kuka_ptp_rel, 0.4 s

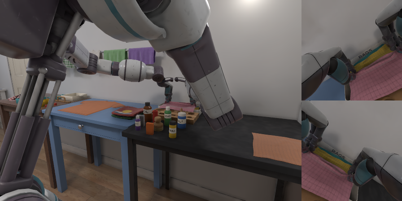R joints 66 10 -38 79 11 -69 30, 904 1 868, 15 1 -99, 98 13 15, 0, tips 21 41 153, 29 59 154, 7 56 153. L joints 90 40 -83 89 30 -60 70, 883 184 866, 15 2 -99, -98 -12 -15, 0, tips 22 -44 153, 31 -60 154, 6 -60 153. Torso joints 481. Base. Camera -199 -388 1120, 81 55 -21, 56 -83 -1

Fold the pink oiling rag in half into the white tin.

R: PTP_REL {A1 0.10, A2 -1.11, A3 -0.10, A4 -4.63, A5 -2.70, A6 7.36, A7 0.58}
L: PTP_REL {A1 -1.88, A2 -1.72, A3 0.54, A4 -4.08, A5 -5.92, A6 4.15, A7 2.07}
